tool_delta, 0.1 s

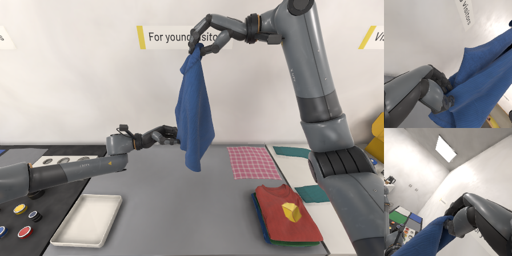R 11 74 472, -69 71 11, -69 -70 15, 0, tips 16 44 121, 24 57 124, 6 57 124, -13 52 121. L -53 373 457, 93 9 -35, -35 1 -94, 15, tips 18 -34 121, 25 -64 124, 6 -67 124, -14 -67 121. Base. Head 0 35. Camera 1466, 0 58 82, 100 0 0

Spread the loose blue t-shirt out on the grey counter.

R500500500500500500501t505525486i498482492m500490495r500500500 L500503502494500501485t502480493i499512496m500507498r500505500 B500500500 E500500
